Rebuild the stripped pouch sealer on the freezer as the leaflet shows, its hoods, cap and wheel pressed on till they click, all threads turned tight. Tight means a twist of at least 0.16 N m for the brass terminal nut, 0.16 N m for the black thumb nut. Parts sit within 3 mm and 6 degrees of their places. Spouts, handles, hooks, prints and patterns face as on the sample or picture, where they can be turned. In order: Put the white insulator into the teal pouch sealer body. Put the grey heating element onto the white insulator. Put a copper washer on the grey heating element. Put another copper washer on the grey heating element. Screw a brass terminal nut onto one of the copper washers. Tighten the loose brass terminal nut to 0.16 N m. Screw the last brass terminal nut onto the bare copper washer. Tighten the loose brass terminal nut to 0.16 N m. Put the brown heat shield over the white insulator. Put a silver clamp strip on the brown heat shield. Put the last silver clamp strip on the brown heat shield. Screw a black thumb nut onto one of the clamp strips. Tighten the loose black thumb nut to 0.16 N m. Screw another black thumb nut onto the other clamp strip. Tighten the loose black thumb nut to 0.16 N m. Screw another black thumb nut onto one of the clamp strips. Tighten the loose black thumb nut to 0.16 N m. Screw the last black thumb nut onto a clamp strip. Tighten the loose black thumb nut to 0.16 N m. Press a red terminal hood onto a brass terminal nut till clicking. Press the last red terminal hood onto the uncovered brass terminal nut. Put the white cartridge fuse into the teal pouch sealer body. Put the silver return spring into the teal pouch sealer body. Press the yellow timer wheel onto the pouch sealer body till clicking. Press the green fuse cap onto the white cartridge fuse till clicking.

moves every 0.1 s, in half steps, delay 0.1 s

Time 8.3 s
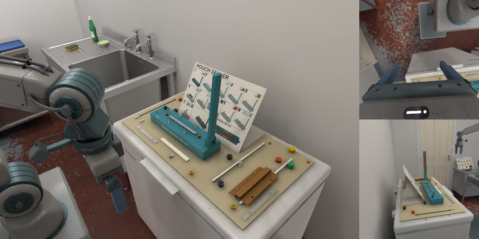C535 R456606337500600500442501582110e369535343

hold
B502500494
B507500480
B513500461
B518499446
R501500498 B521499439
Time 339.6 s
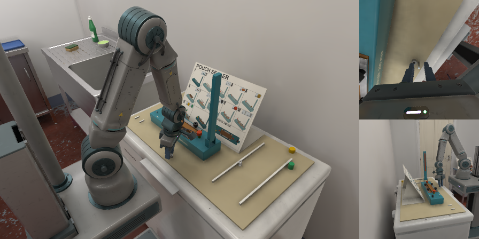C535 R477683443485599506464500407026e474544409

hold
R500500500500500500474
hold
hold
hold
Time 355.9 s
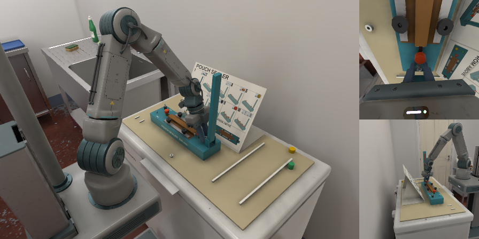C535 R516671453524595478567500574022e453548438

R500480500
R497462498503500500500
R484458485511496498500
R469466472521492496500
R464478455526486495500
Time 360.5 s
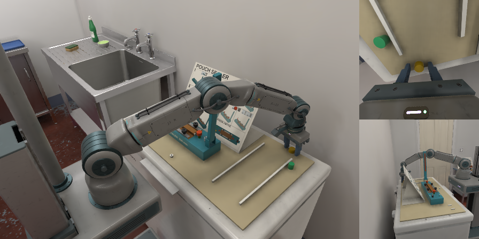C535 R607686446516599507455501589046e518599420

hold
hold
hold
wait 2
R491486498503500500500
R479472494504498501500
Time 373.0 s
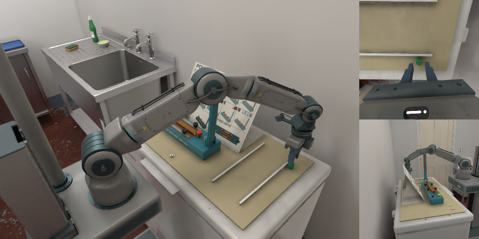C535 R598676423500600499571501571030e515588415

hold
hold
hold
hold
R500516500
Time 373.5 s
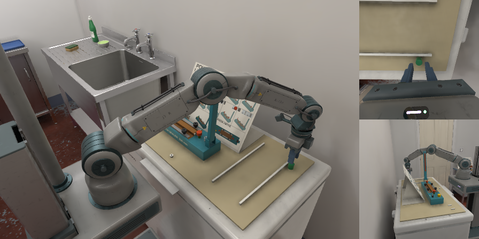C535 R597676423500600500571500571030e515588415

R500532500
R500536500500502500500
R500532500
R500522500
R500514500
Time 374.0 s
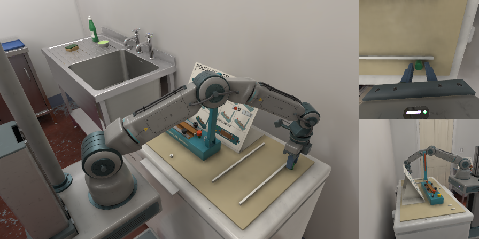C535 R597684423500600500571500570030e517592416

R500506500
hold
R500500500500500500479
hold
hold
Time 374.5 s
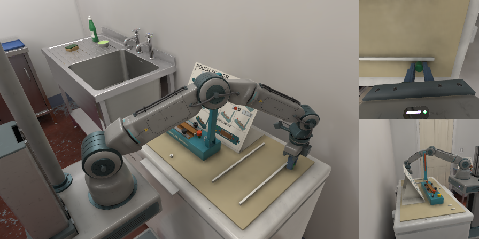C535 R597685423500600500571500570019e517592416

hold
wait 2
R498480499
R494460501
R480444510
R466436519
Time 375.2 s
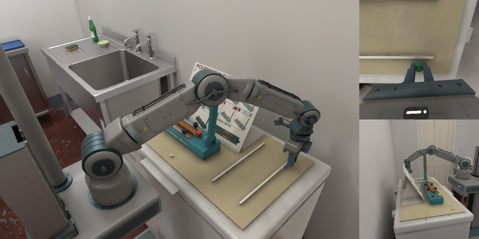C535 R596678424500600500571500570019e514587416

R451428528500498500500
R439428534
R432430537
R429434542
R426438545
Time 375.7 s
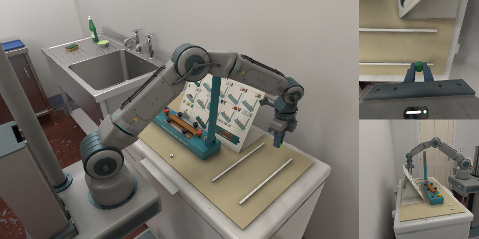C535 R579659433501600500570499571019e499567420

R427444548
R426448552
R425454556
R423460560500498500500
R423466560
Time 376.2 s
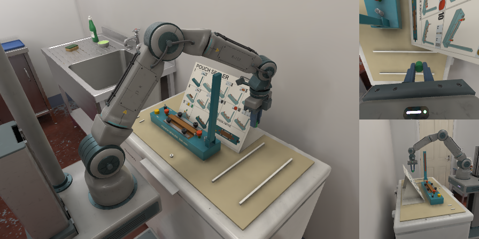C535 R559646448501600500570499571019e481553423

R423472563
R421480566
R420488567
R420494567
R420502567
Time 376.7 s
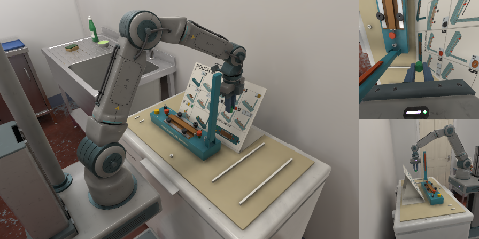C535 R537641466501600500570499572019e467547426

R421508566499498502500
R421514566
R421516566502498501500
R419518565
R419520565
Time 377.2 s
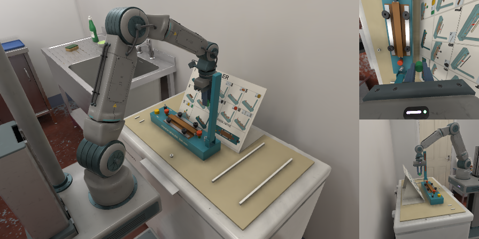C535 R516645484501600500569500573019e459546431

R421520566e479504522
R422520564500498500500e480506523
R420520563
R419520565
R421518566
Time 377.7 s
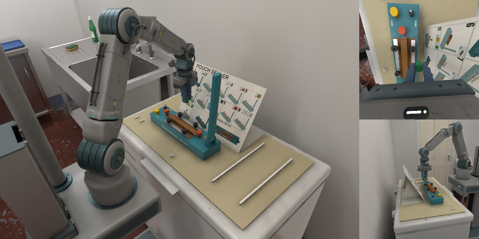C535 R494650501501600500568499573019e452548438

R422518564500498500500
R422524561
R426528559
R440536547
R456544535
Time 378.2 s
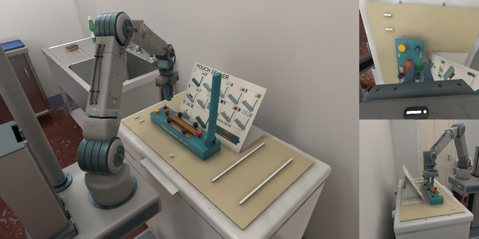C535 R473659518501600500567500574019e445553448

R476542519502498501500
R490536510
R499520502500500500500
R500506500
hold
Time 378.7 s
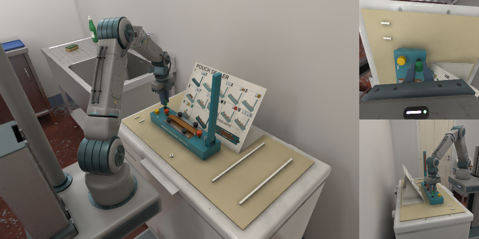C535 R471665520501600500567500574019e445557453

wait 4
R500500500
R498502499
R498508499
R500510500
R500512500
R500512500
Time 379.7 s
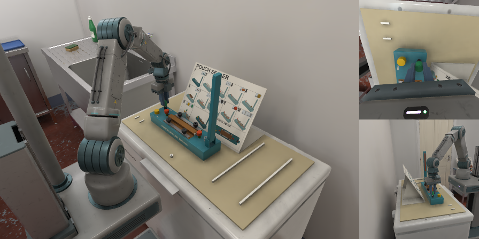C535 R470667520501600500567500574019e445558453

R501512498
R501510498
R500506500
R500502500501500498500
hold
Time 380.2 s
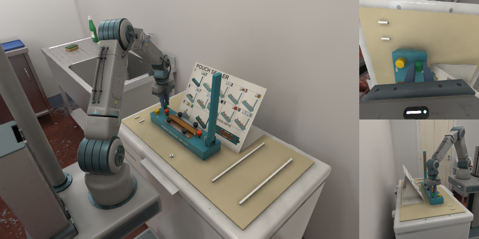C535 R470669520501600500567499574019e445558454

hold
R500506500
R500512500
R500518500
R500524500
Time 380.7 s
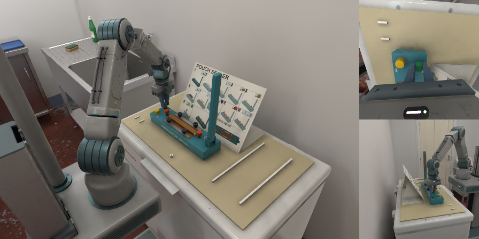C535 R470669520501600501567499574019e445559454

R501528498
R501532498
hold
hold
R501522498
R500510500
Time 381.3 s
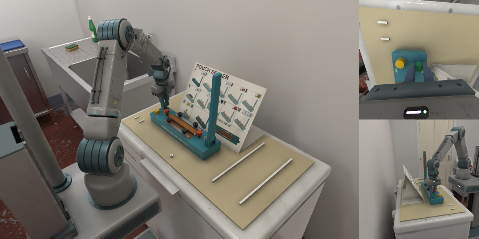C535 R470669520501600501567498574019e445559454

R500502500
R500496500
hold
hold
R501496498500500500511
hold
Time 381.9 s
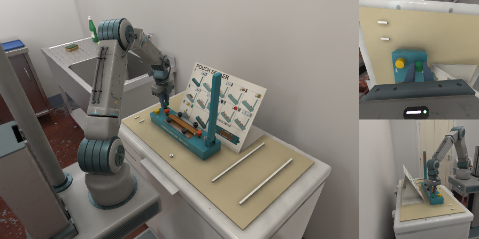C535 R470669520501600501567499574030e445558454

hold
R500500500
hold
R500500500
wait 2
R500480500
R498460499
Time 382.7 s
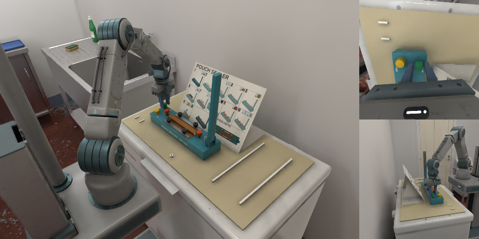C535 R470668520501600500567499574030e445558453

R488442489
R476432479500500500530
R463422470
R458418466
R461424466
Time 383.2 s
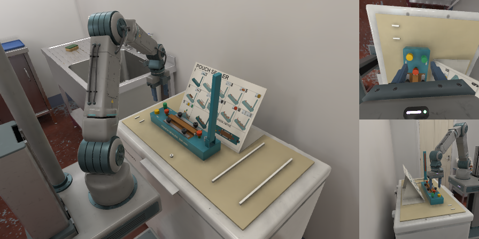C535 R464650515501600501567498574060e439547441

R466436472
R474452478
R481466486
R489482492
hold
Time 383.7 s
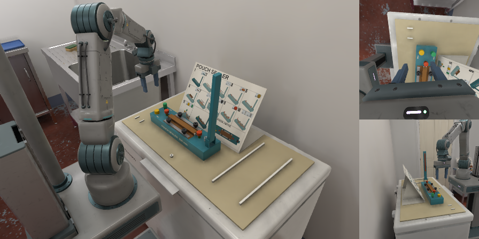C535 R457636509501600501567498574060e436542431

hold
hold
hold
hold
hold
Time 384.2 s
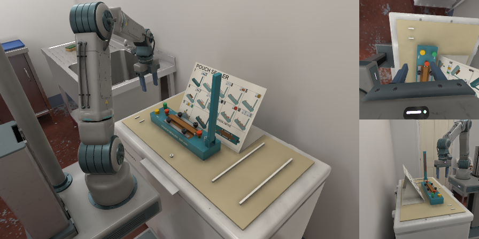C535 R457636509501600501567499574060e436542431

hold
hold
hold
hold
hold
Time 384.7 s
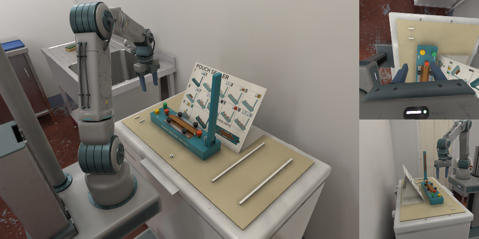C535 R457636509501600501567499574060e436542431

done
